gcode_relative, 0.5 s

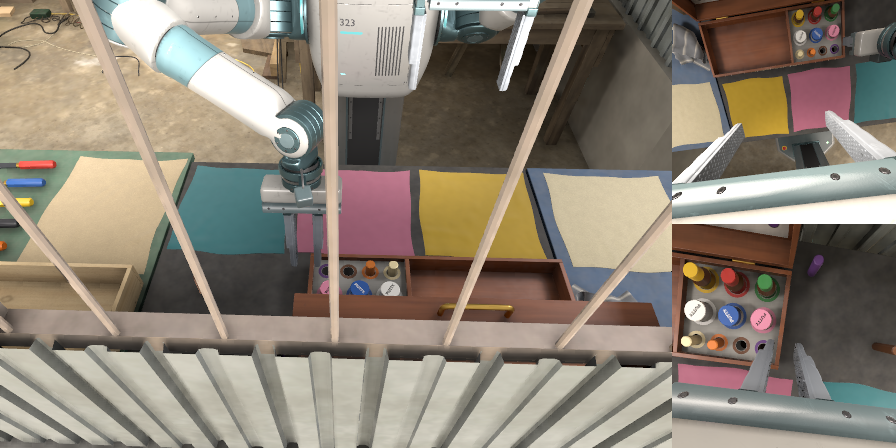R 652 -122 92, 21 0 -98, 0 -100 0, 31. L 509 119 375, 0 0 -100, 0 -100 0, 128. Base. Camera 1144 -45 784, -64 -3 -77, -3 100 -1

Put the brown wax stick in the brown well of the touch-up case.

T1 G91 G1 X10.0 Y-110.9 Z-1.0 A0.4 B-0.1 C0.2 S34.1
T2 G91 G1 X-0.1 Y-0.8 Z0.1
